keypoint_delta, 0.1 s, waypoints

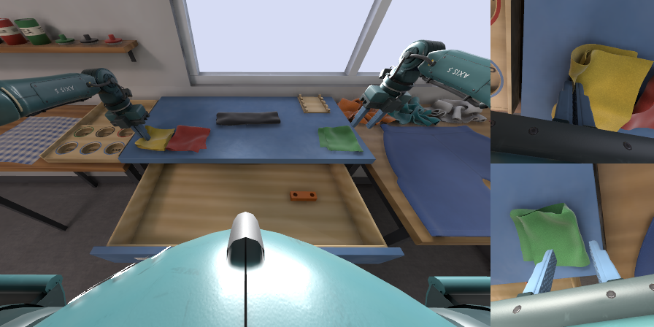R 405 334 475, -11 99 8, 99 11 1, 47. L -375 396 479, 12 99 5, 99 -12 -3, 3. Base. Head 0 49. Camera 1212, 0 75 66, 100 0 0

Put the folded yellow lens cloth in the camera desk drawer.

R501501501499499498499499499 L499496500504500500496500500 B500500500
